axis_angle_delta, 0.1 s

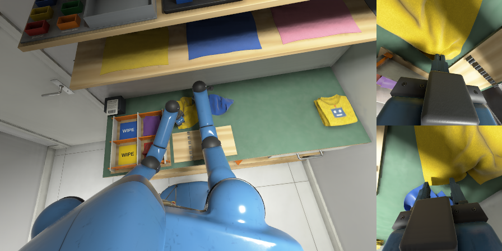R 650 -186 40, 0 0 -100, 70 72 0, 50. L 560 -32 33, 0 0 -100, -85 -53 0, 2. Base. Camera 111 -157 1044, 39 6 -92, -10 -99 -11

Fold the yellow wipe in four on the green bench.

right position: -0.1 0.1 -0.3; rotation: 0.52 -0.76 0.39 0.4
left position: 0.0 0.0 0.0; rotation: 0.18 0.06 0.98 0.1; gripper: 0.0
base: 0.0 0.0 0.0
